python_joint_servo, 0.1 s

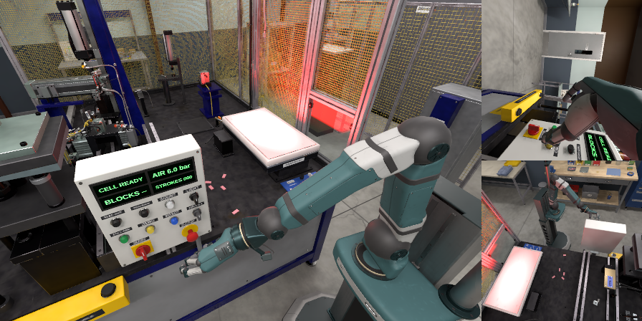R joints 9 2 127 -16 -57, 602 -104 299, 52 -59 -62, 82 55 17, 48, tips 15 0 124, 15 83 116, 6 43 74. Torso joints 646. Base. Camera 588 279 871, -24 -78 -58, -95 31 -1
arm.servo_j([0.154, 0.041, 2.215, -0.281, -0.990])
arm.gripper.move(0.048)
arm.move_thumb(0.015, 0.000, 0.124)
arm.move_index(0.015, 0.083, 0.116)
arm.move_middle(0.006, 0.043, 0.074)
torso.move(0.646)
base.move(0.000, 0.000, 0.000)

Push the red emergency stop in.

arm.servo_j([0.208, 0.150, 2.288, -0.516, -1.153])
arm.gripper.move(0.041)
arm.move_thumb(0.015, 0.006, 0.121)
arm.move_index(0.016, 0.079, 0.109)
